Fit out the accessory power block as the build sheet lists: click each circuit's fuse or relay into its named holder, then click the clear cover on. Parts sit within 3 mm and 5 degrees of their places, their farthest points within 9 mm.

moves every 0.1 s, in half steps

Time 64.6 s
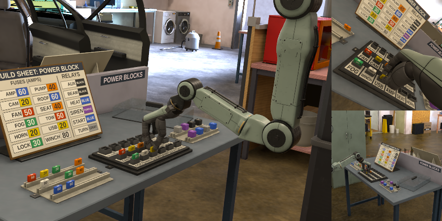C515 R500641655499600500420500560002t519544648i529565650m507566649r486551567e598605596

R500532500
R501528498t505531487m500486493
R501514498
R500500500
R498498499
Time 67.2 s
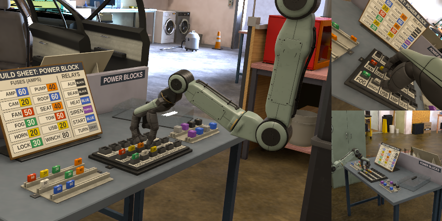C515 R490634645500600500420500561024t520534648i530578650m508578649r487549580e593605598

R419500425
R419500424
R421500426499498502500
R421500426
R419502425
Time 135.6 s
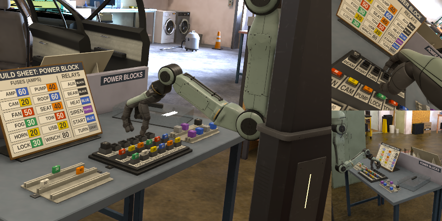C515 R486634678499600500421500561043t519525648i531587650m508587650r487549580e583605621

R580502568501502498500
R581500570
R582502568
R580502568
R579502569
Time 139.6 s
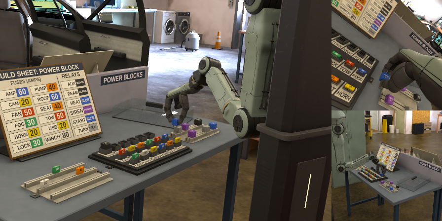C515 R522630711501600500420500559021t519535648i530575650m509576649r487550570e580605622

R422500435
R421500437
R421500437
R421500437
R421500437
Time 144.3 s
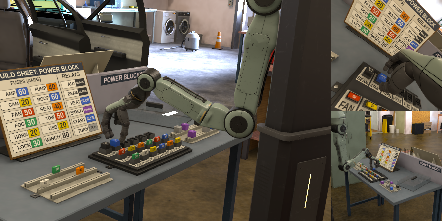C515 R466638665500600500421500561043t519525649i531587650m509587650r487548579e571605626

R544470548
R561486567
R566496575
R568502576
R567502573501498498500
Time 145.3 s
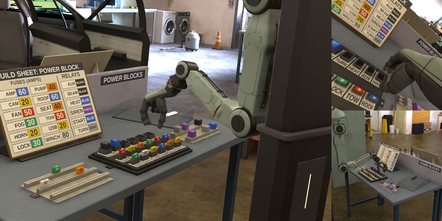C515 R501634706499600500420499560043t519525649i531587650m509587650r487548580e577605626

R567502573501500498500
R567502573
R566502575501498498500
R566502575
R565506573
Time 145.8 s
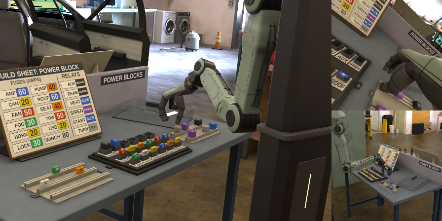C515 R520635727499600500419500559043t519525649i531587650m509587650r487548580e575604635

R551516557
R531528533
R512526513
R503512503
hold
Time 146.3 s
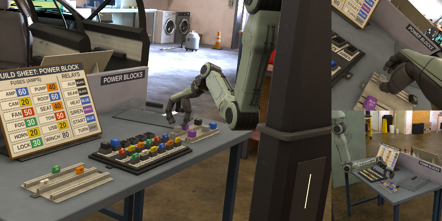C515 R526639734500600500419500559043t519525649i531587650m509587650r487548580e575604639

hold
R501518498t500505500i500495500m500496500
R503532499500498500500t500507500i500494500m500494500
R503528499i500494500
R500516500t500506500i500494500m500494500
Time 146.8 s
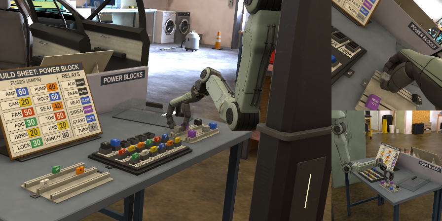C515 R526645733500600500419500558030t519532649i531580650m509582650r487548580e575604638

Rt500505500i500494500m500494500
Rt500505500i500493500m500494500
R500500500t500502499i500499499m500499499
Rt501513496i499493497m499494497r500500499
Rt502525492i498487496m499489495r500500496
R500496500t504533487i497482494m499484493
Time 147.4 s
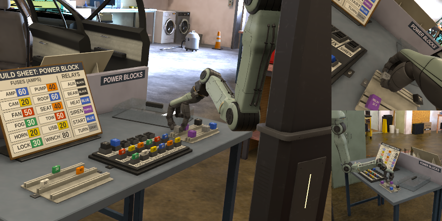C515 R526645733500600500419500558022t519536649i531577650m508578650r487548579e575604638

R500472500r500500496
R497446497m499485494r500500497
R483434481t503531488i498482494r500500497
R465438462r500501497
R445462441
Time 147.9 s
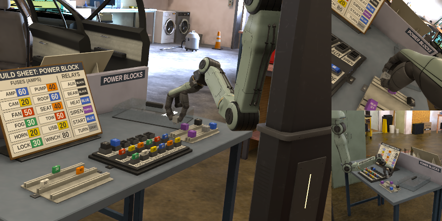C515 R523632729500600500419500558021t519537648i531577650m508577649r487549573e574604638

R431486426r500501497
R429498421
R428502423r500501497
R428502423
R428500423
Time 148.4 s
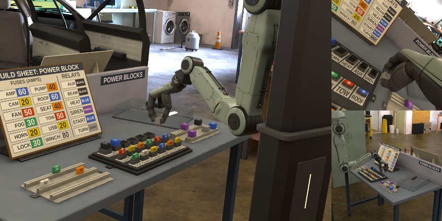C515 R505631710500600500419500558021t519537648i531577650m508577650r487550569e576605628

R428500423r500502499
R426500422
R429500421
R429500421499502502500
R429502425
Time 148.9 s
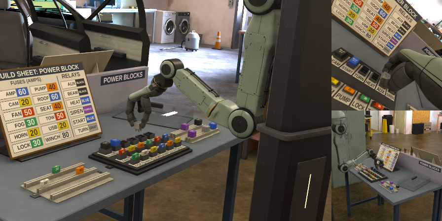C515 R485631688500600500419500559021t519537648i531577650m508577650r487552567e576605626

R434506429
R453520453
R477532477
R494524493
hold
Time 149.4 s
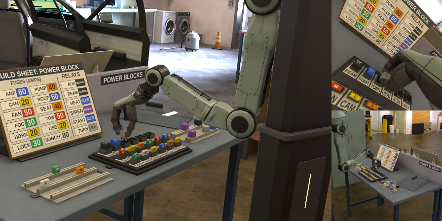C515 R473636675500600500419500559021t519537648i531577650m508577650r487552567e574605626

R500500500
hold
hold
hold
R502506501500502500500
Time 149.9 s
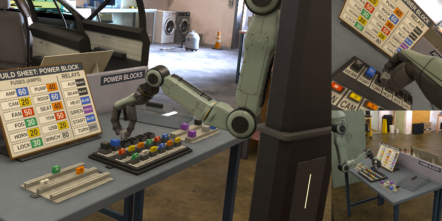C515 R472636675500600500419500559021t519537648i531577650m508577650r487552567e574605626

R502514501500504500500
R503522499
R501528498
R500534500
R502542501
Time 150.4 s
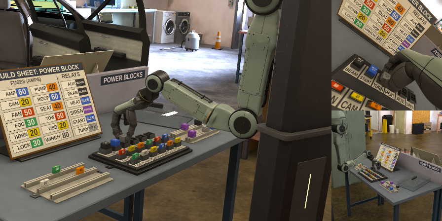C515 R473640675499600500420499561021t519537648i531576650m508577649r487552567e576605625

R502544501
R501540503
R502518501
R502498501
R500496500
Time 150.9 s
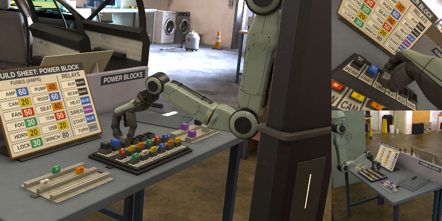C515 R473642675499600500421500561021t519536648i531576650m508576649r487552567e576605625

hold
R503496499
hold
Rt503525492i498487496m499489495
Rt501508498i499496499m500496499
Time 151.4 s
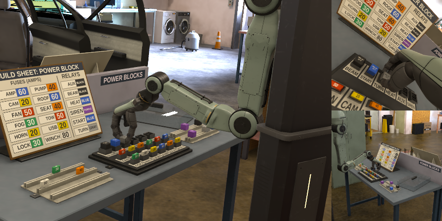C515 R473642675500600500421500561021t519536648i531576650m508577650r487552567e576605625

Rt500499500i500501500m500501500
hold
hold
Rt500499500i500500499m500500499
Rt500497500i500502500m500502500
Rt500493500i500507500m500507500r500498503
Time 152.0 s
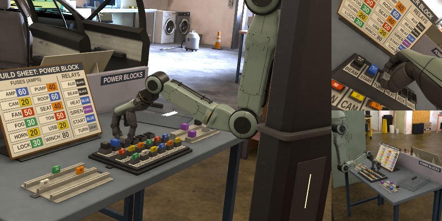C515 R473642675500600500420500561026t519534648i531578650m508579650r487552567e576605625

Rt501492500i500509500m500509500r500497507
Ri500506500m500506500r500497508
Rm500502500r500498507
Rr500499505
R500496500
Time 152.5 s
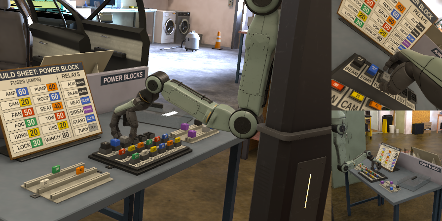C515 R473641675500600500420500561043t520526648i531587650m508587650r487548578e576605625

R505474504r500500502
R514454514
R540462536
R566480558
R582494568
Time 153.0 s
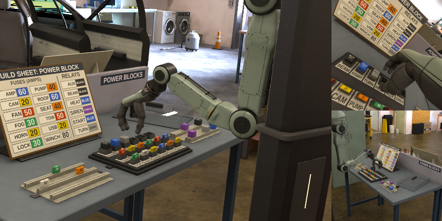C515 R481634682499600500420499561043t520525648i531587650m508587650r487548579e577605625

R583500571
R583502571
R581502570
R581502570
R581500570
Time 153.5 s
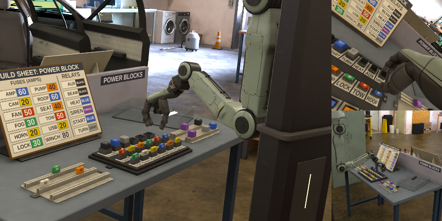C515 R504634702499600500420499560043t520525648i531587650m508587650r487548579e580605622

R582500573
R582502573
R581502570
R581500570
R581500570
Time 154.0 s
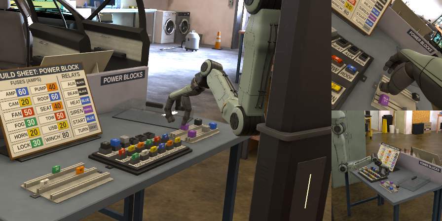C515 R527634722499600500420499560043t520525648i531587650m508587650r487548579e577605629

R581502570
R581502570
R581500570
R581500570
R581502570
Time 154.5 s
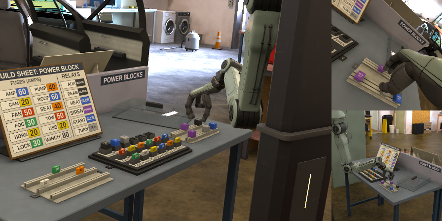C515 R549634741499600500420499560043t520525648i531587650m508587650r487548579e579603645

R579504569
R577506564
R552520545
R528530523
R510522508
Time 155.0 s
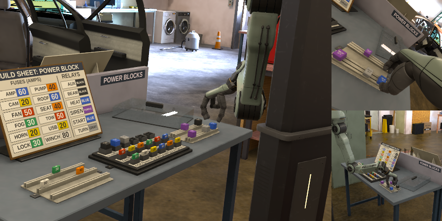C515 R566638755499600499420500560043t520525648i531587650m508587650r487548579e583599658

hold
hold
hold
hold
R500516500t500503500i500496500m500496500
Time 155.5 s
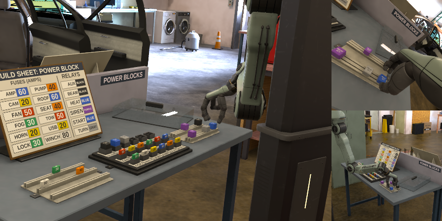C515 R566639756500600500420500561043t520525648i531587650m508587650r487548579e583599658

R503532499500498500500t500504500i500495500m500495500
R503528499t500504500i500494500m500495500
R500516500t500504500i500494500m500495500
R500508500i500494500m500495500
Rt500503500i500494500m500495500
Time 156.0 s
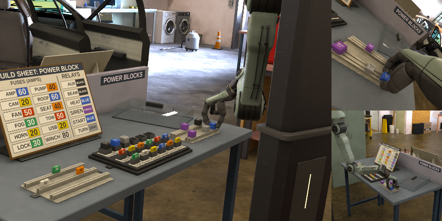C515 R566645756500600500420500560029t520531648i531578650m508579650r487548579e583599657

Rt500503500i500494500m500495500
Rt500504500i500500499m500500499
Rt499504500i500501499
R501496498t500505499i499494499m500496499
R500474500t501516495i498487497m499489497r500501497
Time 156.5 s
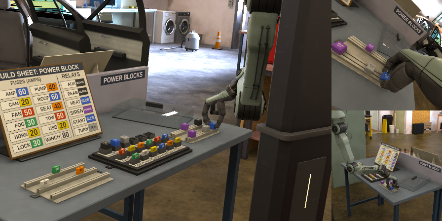C515 R566645756500600500420500560025t519534649i531577650m508578649r487548579e583599657

R496448499t503528490i497481494m499483494r500500496
R482434485t504531489i497482494
R462436469t504532489i498482494m499485494r500500497
R439460450r500500497
R425488438r500500497
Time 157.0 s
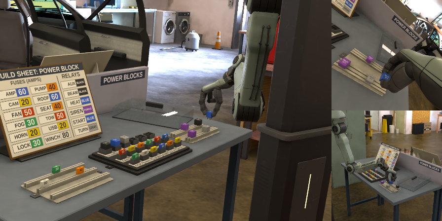C515 R561631751500600501420499560021t519534648i531574650m508575649r487548575e581600654

R418500434t504532488i497483494r500501497
R420502434r500501497
R422502435
R420500434r500501497
R419500436500498500500
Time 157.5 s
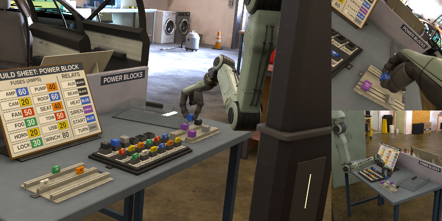C515 R536631731500600500420500560021t520534648i531574650m507575650r487550570e577604638

R420500434
R420500434r500502499
R420500434
R419500436
R420500434
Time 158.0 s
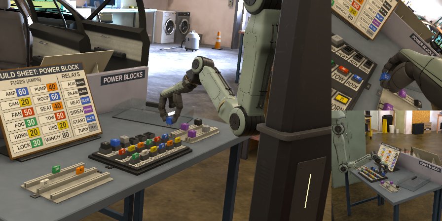C515 R514631713501600501420500560021t520534648i531574650m507575650r487552568e577605627

R421500437
R422500435
R420500434
R420500434
R421502437
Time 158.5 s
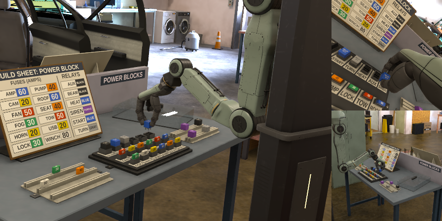C515 R492631694501600501420500560021t520534648i531574650m507575650r487552568e577605626

R428508442
R451522461
R475530482
R491522495
hold
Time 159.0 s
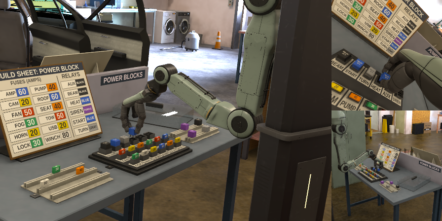C515 R480636685501600500420500559021t520534648i531574650m507575650r487552568e575605626

hold
hold
R499506502499502502500
R501514503499504502500
R501522503500504500500
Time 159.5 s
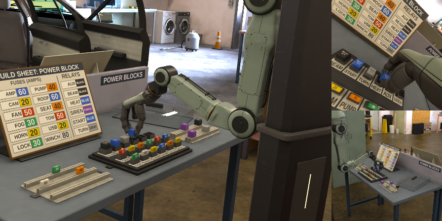C515 R480637686500600500420500561021t520534648i531574650m507575650r487552568e576605626

R500526500
R500534500
R500542500
R500542500
R500536500
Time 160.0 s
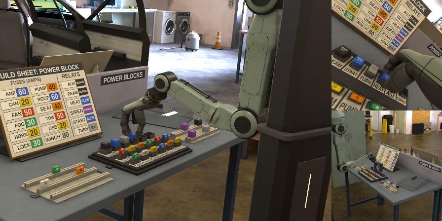C515 R480642686499600501421499561021t519534648i531573650m507574649r487552568e577605625

R500518500
R500498500
R500496500
hold
hold
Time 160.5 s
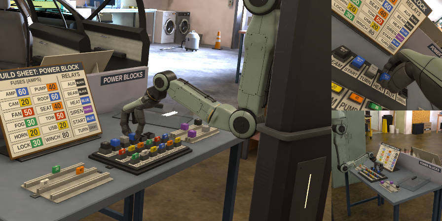C515 R480642686500600500421500561021t519534648i531573650m507574650r487552568e577605625

hold
Rt502524493i498487496m500489495
Rt501508498i499496498m500496498
Rt500499500i500501500m500501500
hold
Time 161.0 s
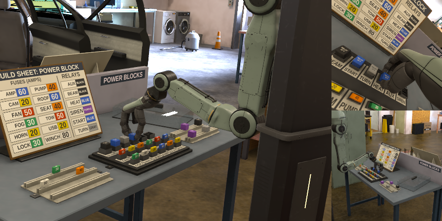C515 R480642686500600500421500561023t519533648i531574650m508575650r487552568e577605625

Rm500501500
R500498500t500500499i500501500
Rt500498500i500503500m500503500
Rt500494500i500509499m500507499r500498503
Rt500491501i500511500m500510500r500497507
Rt500494501i500508500r500497508
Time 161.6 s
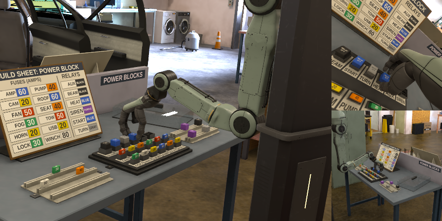C515 R480641686500600500421500561038t519526648i531584650m508583650r487550571e577605625

Rt500498500r500499507
Rt500502500r500500505
R502496501r500500503
R505474504
R510456512r500500501
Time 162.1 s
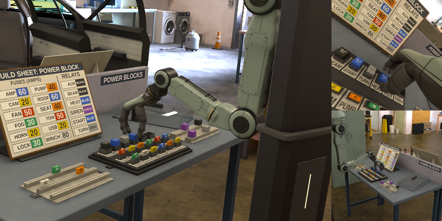C515 R481639686500600500421500561043t519525649i531587650m508587650r487549579e577605625

R533462538
R556480563
R567494578
R568498580
R569500579501498498500
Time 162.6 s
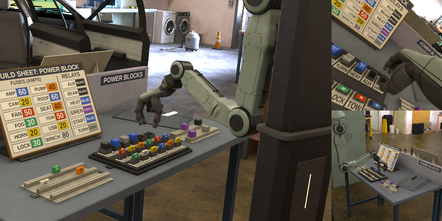C515 R495634703499600500421500561042t519526649i531587650m508587650r487549579e576605627

R567502578
R567502578
R569502579
R568500580
R567500580
